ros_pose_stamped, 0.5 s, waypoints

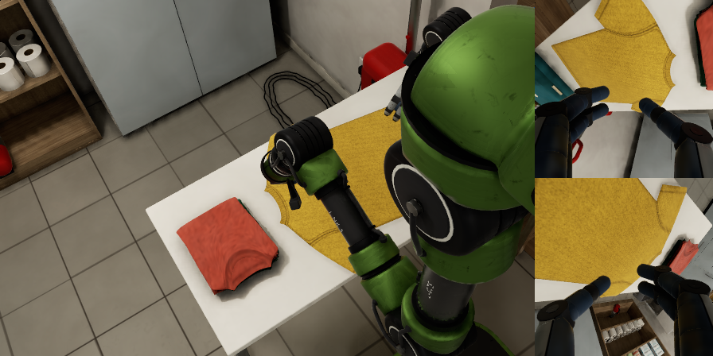R 532 -107 203, 6 54 -84, -49 75 44, 31, tips 0 -25 145, 12 24 146, -12 24 146. L 469 184 242, 19 -43 -88, 51 81 -29, 35, tips 0 27 146, 12 -25 146, -12 -25 146. Base. Camera -92 488 1136, 55 -22 -81, -51 -85 -12
right_pose: {position: {x: 0.5319, y: -0.1067, z: 0.2025}, orientation: {x: -0.238, y: 0.930, z: 0.263, w: 0.099}}
right_gripper: {position: 0.0314}
right_thumb: {thumb_x: 0.0000, thumb_y: -0.0246, thumb_z: 0.1453}
right_index: {index_x: 0.0115, index_y: 0.0239, index_z: 0.1465}
right_middle: {middle_x: -0.0115, middle_y: 0.0239, middle_z: 0.1465}
left_pose: {position: {x: 0.4688, y: 0.1844, z: 0.2422}, orientation: {x: 0.239, y: 0.940, z: -0.192, w: 0.152}}
left_gripper: {position: 0.0351}
left_thumb: {thumb_x: 0.0000, thumb_y: 0.0268, thumb_z: 0.1456}
left_index: {index_x: 0.0115, index_y: -0.0254, index_z: 0.1462}
left_middle: {middle_x: -0.0115, middle_y: -0.0254, middle_z: 0.1462}
base: {forward: 0.0000, left: 0.0000, turn_left: 0.000}

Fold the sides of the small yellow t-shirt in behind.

right_pose: {position: {x: 0.4414, y: -0.1464, z: 0.2096}, orientation: {x: -0.480, y: 0.866, z: 0.128, w: 0.058}}
right_gripper: {position: 0.0318}
right_thumb: {thumb_x: 0.0000, thumb_y: -0.0249, thumb_z: 0.1454}
right_index: {index_x: 0.0115, index_y: 0.0235, index_z: 0.1467}
right_middle: {middle_x: -0.0115, middle_y: 0.0235, middle_z: 0.1467}
left_pose: {position: {x: 0.4064, y: 0.1582, z: 0.2365}, orientation: {x: 0.509, y: 0.853, z: -0.092, w: 0.071}}
left_gripper: {position: 0.0356}
left_thumb: {thumb_x: 0.0000, thumb_y: 0.0271, thumb_z: 0.1456}
left_index: {index_x: 0.0115, index_y: -0.0258, index_z: 0.1462}
left_middle: {middle_x: -0.0115, middle_y: -0.0258, middle_z: 0.1462}
